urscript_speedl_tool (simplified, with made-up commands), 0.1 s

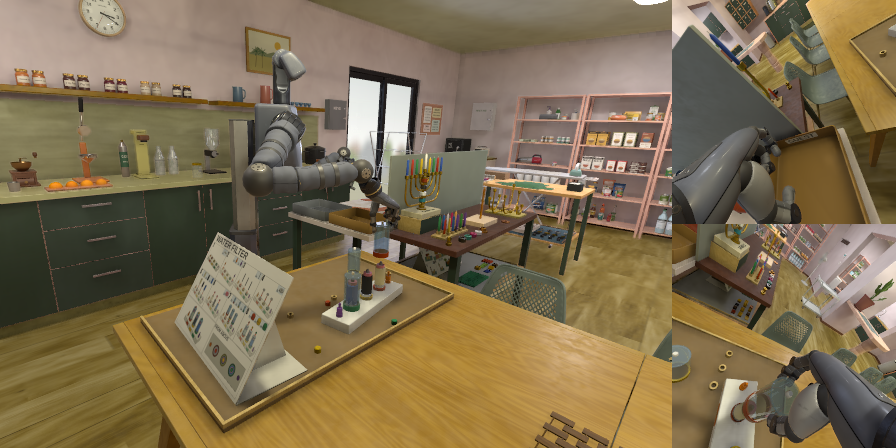R 169 331 1165, 0 100 -1, 89 1 46, 45, tips 15 16 124, 24 75 125, 7 76 125, -10 43 56, -22 42 51. L 137 343 1908, 0 100 0, -92 0 38, 28, tips 16 -17 107, 16 -77 108, 6 -44 74, -10 -41 66, -21 -39 59. Base. Camera 1361, 1 27 96, 100 -3 0

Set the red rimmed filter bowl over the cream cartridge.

right: speedl(in_tool([0.000, 0.002, 0.024, 0.01, 0.01, -0.04]), a=5)
right: rq_move(175)
right: set_thumb([0.000, 0.000, 0.000])
right: set_index([0.000, 0.000, 0.000])
right: set_middle([0.000, 0.000, 0.000])
right: set_ring([0.000, 0.000, 0.000])
right: set_little([0.000, 0.000, 0.000])
left: speedl(in_tool([0.000, 0.000, 0.000, 0.00, 0.00, 0.00]), a=5)
left: rq_move(180)
left: set_thumb([0.000, 0.000, 0.000])
left: set_index([0.000, 0.000, 0.000])
left: set_middle([0.000, 0.000, 0.000])
left: set_ring([0.000, 0.000, 0.000])
left: set_little([0.000, 0.000, 0.000])
set_base([0.000, 0.000, 0.00])
